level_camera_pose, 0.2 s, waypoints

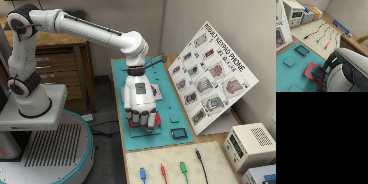R 42 676 543, 1 100 2, 18 1 -98, 28, tips 23 32 157, 23 101 158, 9 62 98, -14 58 87, -30 57 79. Base. Camera 704, 2 69 72, 100 -2 0
R511669386501600502518501402028t500500500i500500500m500500500r500500500l500500500 B500500500

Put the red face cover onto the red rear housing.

R510668398500600502518502402026t500500501i500498500
